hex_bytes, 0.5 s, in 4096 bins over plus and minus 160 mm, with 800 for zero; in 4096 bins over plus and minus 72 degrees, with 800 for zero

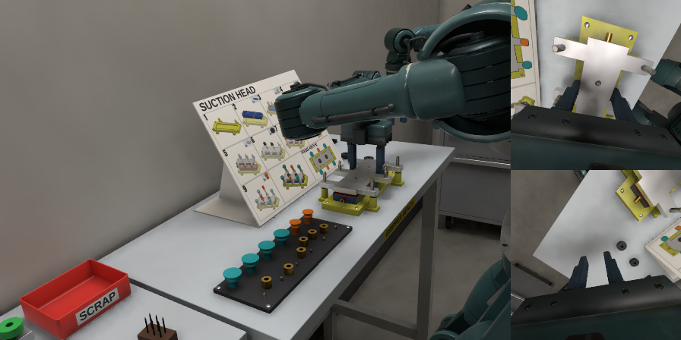R 360 346 1235, 0 100 0, -93 0 -36, 30. L 236 417 1058, 0 100 0, 82 0 -57, 56. Base. Camera 468, -3 35 94, 100 8 0

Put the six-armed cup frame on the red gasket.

800800800800800800BB08028028428008008009D3800800800
